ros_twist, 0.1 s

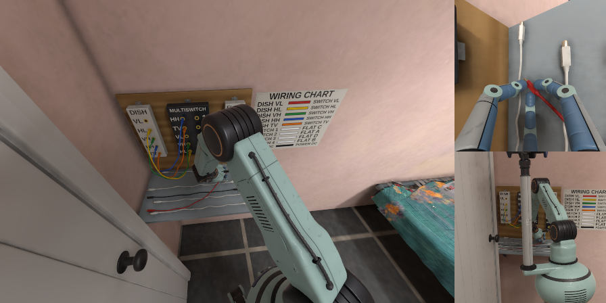R 545 -33 859, 37 -53 -76, -44 62 -65, 15, tips 0 -15 147, 14 8 147, -14 8 147. Base. Head -25 43. Camera 47 175 1544, 66 -31 -69, -42 -91 0

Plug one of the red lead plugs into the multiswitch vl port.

twist: {linear: {x: 0.001, y: -0.002, z: -0.006}, angular: {x: 0.00, y: 0.00, z: 0.00}}
gripper: {position: 0.006}
thumb: {thumb_x: 0.000, thumb_y: 0.012, thumb_z: 0.000}
index: {index_x: -0.011, index_y: -0.007, index_z: 0.001}
middle: {middle_x: 0.009, middle_y: -0.006, middle_z: 0.000}
cmd_vel: {linear: {x: 0.000, y: 0.000}, angular: {z: 0.00}}
head: {pan: 0.00, tilt: 0.00}
